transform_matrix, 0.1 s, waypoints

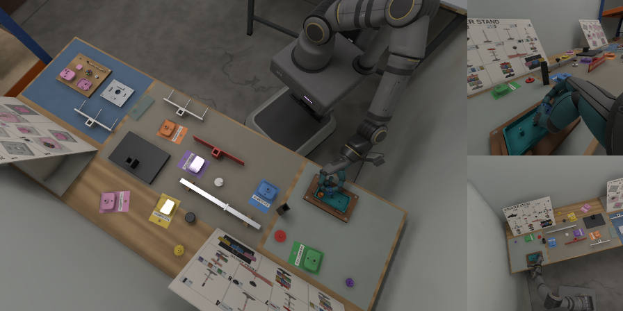R 397 397 847, 53 59 -61, 76 -64 3, 0, tips 15 29 90, 16 46 92, 6 37 56. Base. Camera 704 330 1640, -19 -26 -95, -76 65 -2
matrix: 0.374 0.764 0.525 0.397 0.486 -0.644 0.591 0.397 0.790 0.035 -0.612 0.847; gripper: 0.000; thumb: 0.015 0.029 0.090; index: 0.016 0.046 0.092; middle: 0.006 0.037 0.056
base: 0.000 0.000 0.000

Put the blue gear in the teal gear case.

matrix: 0.367 0.781 0.506 0.398 0.494 -0.624 0.606 0.397 0.788 0.028 -0.614 0.842; thumb: 0.015 0.031 0.089; index: 0.016 0.044 0.091; middle: 0.006 0.036 0.056
base: -0.001 0.001 0.000
